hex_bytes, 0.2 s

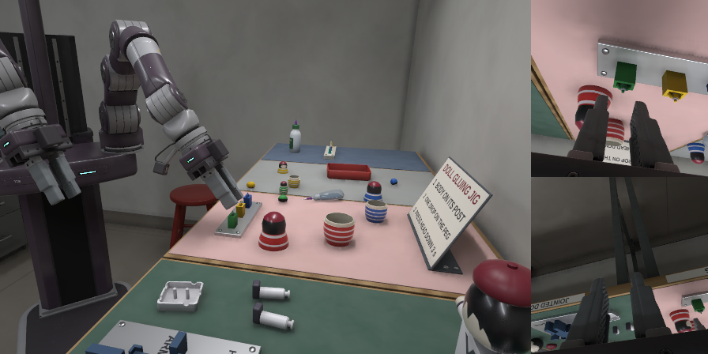R -362 223 595, 45 88 -17, 34 2 94, 25. L -64 255 661, 57 81 -15, 24 1 97, 25. Base. Camera 324, 0 30 95, 100 -1 0

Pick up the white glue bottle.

800800800800800800BB67AB80275989E8038D9BAC800800800
